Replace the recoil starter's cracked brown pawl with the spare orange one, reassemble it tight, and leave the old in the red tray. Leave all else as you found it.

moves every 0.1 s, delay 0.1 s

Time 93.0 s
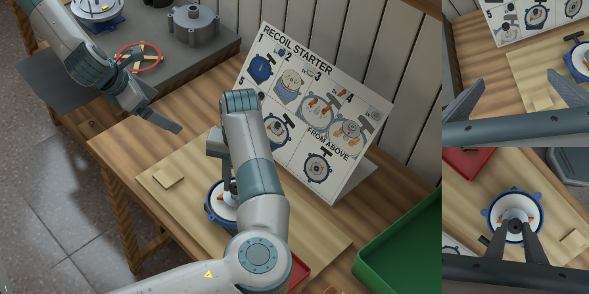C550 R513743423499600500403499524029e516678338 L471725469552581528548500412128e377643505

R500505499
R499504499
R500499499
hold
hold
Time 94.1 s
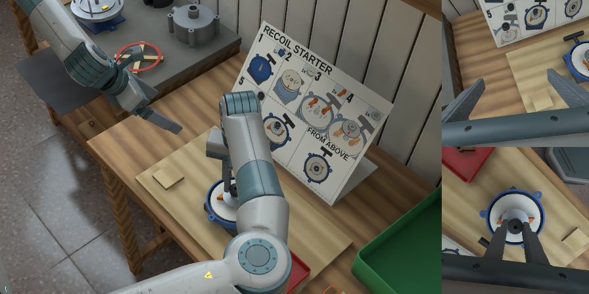C550 R513745423500600500406500534029e516679338 L471725469552581528548500412128e377643505

R499499499500568500500
R499499499500570500500
R499499499500571500500
R499499499500571500500
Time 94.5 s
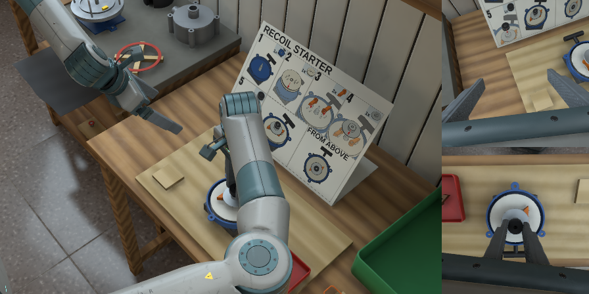C550 R513745423500600500456500590029e517679338 L471725469552581528548500412128e377643505

R499499499500571500500
R499499499500571500500
R499499500500571500500
R499499500500571500500
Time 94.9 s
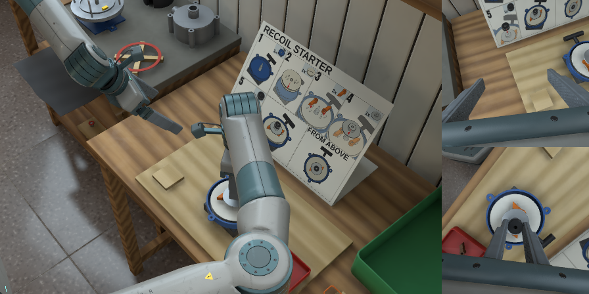C550 R513745423500600500534500594029e517678338 L471725469552581528548500412128e377643505

R499499500500571500500e499497502
R499499500500571500500
R499499500500571500500
R499499501500571500500
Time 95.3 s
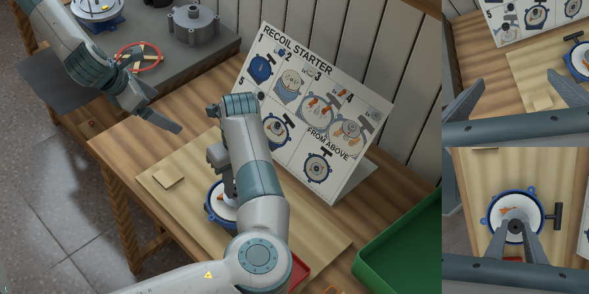C550 R513745423500600500591500541029e517677338 L471725469552581528548500412128e377643505

R499499501500571500500
R500499501501571499500
R500499501501571499500
R500499501501571499500
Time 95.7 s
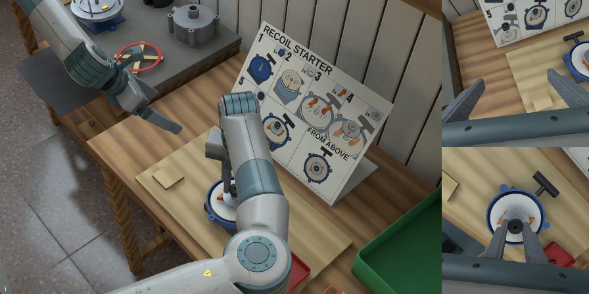C550 R513745423500600499593500462029e516677338 L471725469552581528548500412128e377643505

R500499501500571499500e499497501
R501499500500571499500
R501499500500571499500
R501499500500571499500
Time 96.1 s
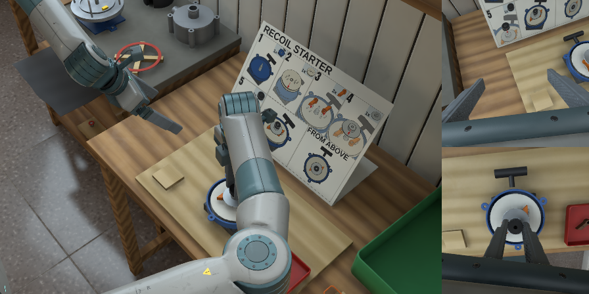C550 R512745423499600500537500407029e516676338 L471725469552581528548500412128e377643505

R501499500500571499500e498494504
R501499500500571499500
R501500499500571499500
R501500499500571499500
